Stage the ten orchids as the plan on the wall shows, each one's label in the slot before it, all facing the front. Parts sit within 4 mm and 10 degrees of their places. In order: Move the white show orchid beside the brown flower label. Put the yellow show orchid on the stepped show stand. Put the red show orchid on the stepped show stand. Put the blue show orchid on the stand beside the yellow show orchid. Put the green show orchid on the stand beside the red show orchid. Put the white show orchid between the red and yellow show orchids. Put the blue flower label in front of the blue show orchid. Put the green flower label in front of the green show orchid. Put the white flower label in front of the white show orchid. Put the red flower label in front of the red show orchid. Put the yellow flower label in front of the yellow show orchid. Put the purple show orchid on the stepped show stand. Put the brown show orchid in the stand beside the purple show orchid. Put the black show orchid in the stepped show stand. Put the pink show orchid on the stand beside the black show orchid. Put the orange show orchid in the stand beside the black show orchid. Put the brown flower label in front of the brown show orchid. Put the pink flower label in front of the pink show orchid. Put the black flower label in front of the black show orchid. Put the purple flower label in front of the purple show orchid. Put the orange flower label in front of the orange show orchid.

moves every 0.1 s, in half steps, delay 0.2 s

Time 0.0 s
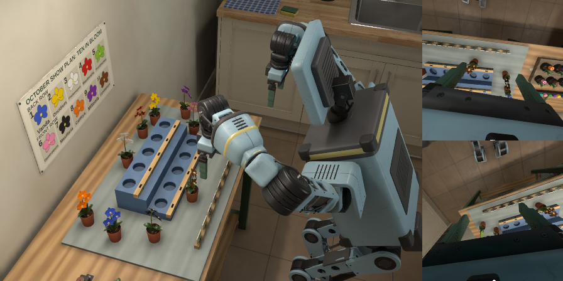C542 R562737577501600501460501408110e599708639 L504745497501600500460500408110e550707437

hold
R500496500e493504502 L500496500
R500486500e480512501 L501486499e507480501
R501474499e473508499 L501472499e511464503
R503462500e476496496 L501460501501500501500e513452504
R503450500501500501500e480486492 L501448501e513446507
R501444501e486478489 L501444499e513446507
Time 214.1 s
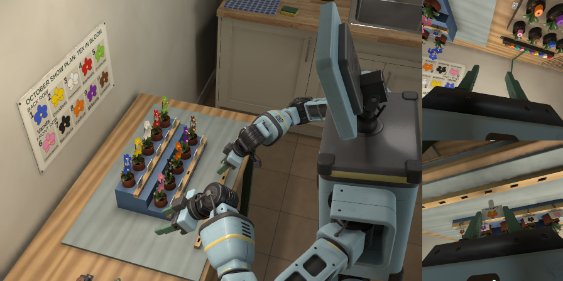C542 R509800552452587514472500404046e592766598 L469750443428567516478500402058e529723360

R394482507
R397502504
R421522502
R449534501
R476526502
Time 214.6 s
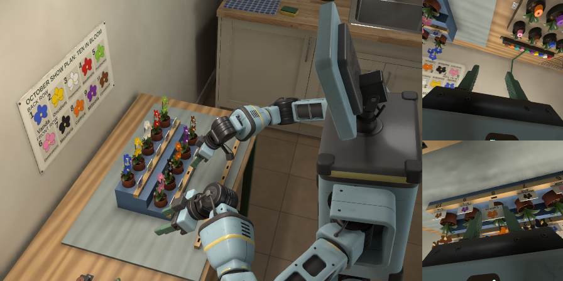C542 R485799553452587514472500404046e575763589 L469750443428567516479500402058e529723360

hold
hold
hold
R500510500
R500520500
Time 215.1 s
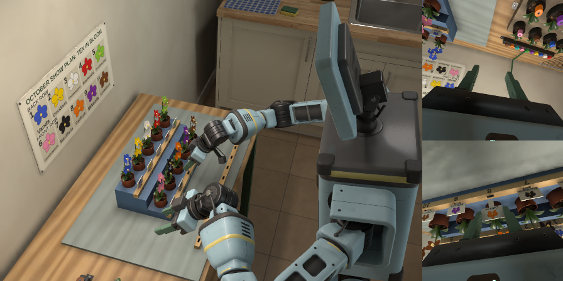C542 R482802554452587514472500404046e574764587 L469750443427567516478500402058e529723360

R500526500
R500524500
R500524500
R500522500
R500514500
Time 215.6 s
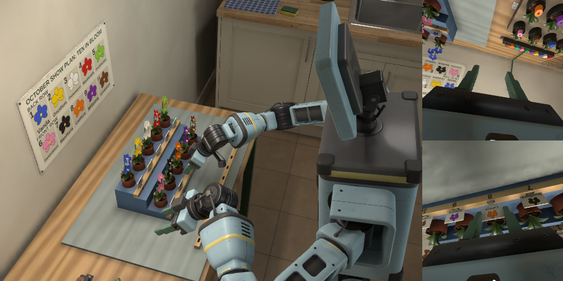C542 R482808553452587514472500404046e575766586 L469750443427567516478500402058e529723360

hold
hold
R500500500500500500507
hold
hold
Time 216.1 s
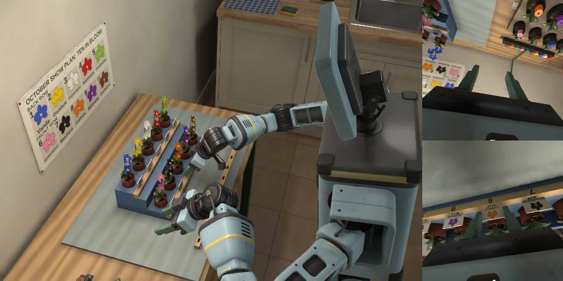C542 R482810553452587514472500404052e575766585 L469750443427567516478500402058e529723360

hold
R503496500
R514476497e502490513
R525452494e506484522
R534426502502500504500e514480532
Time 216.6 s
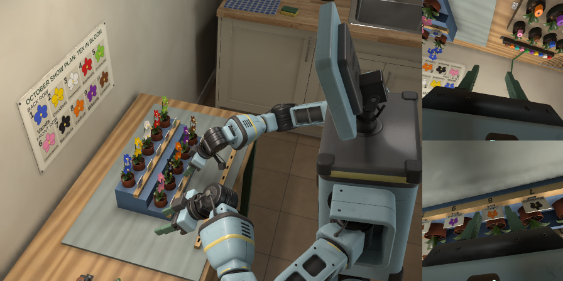C542 R484807553452586514472500404053e575766586 L469750443428567516478500402058e529723360

R541412514502502507500e522478540
R542408529503504511500e528474546
R539408540505504515500
R540408546505504515500
R540410548505504515500
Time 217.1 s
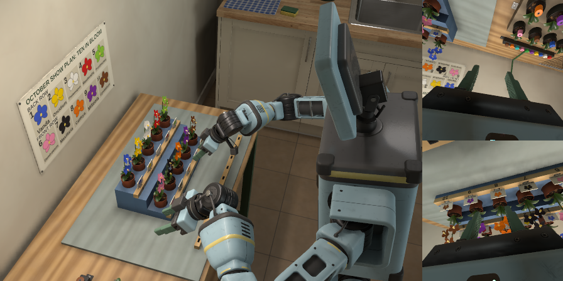C542 R494785558445582517470500405053e582759597 L469750443427567516478500402058e529723360

R541412550505504515500
R543414551505504515500
R542412548508504515500
R542414543508504515500e544456538
R535428536503502511500
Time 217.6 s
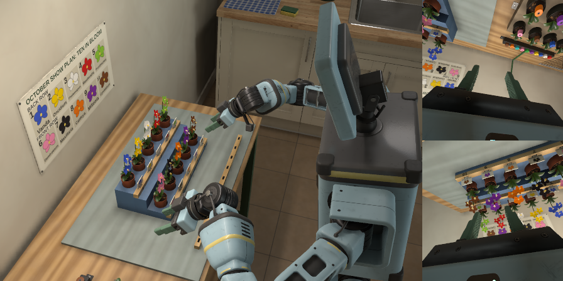C542 R507759573433570524467500406053e593750609 L469750443427567516478500402058e529723360

R526446528502502507500
R515472514
hold
hold
hold
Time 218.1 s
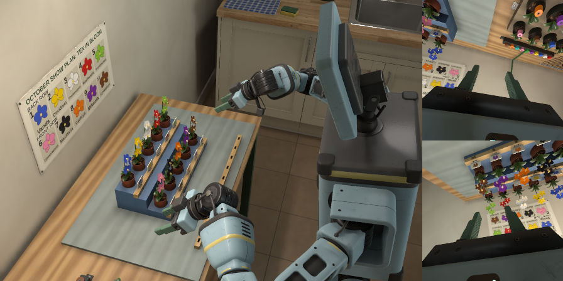C542 R511749578430567526465500406053e599744614 L469750443428567516478500402058e529723360

hold
hold
hold
R500500500
hold
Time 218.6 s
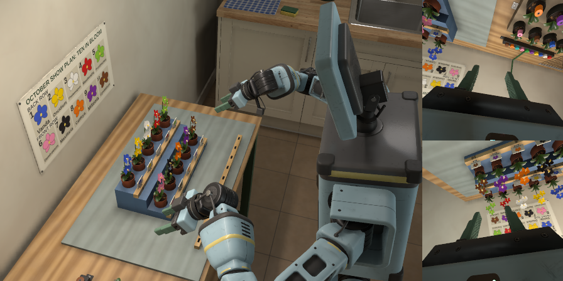C542 R511749578430567526465500406053e599744614 L469750443427567516478500402058e529723360

hold
hold
hold
hold
hold
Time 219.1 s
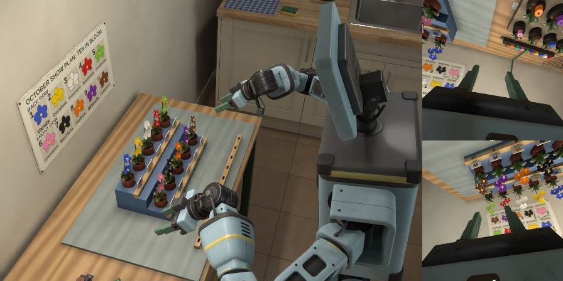C542 R511749578430567526465500406053e599744614 L469750443427567516478500402058e529723360

done
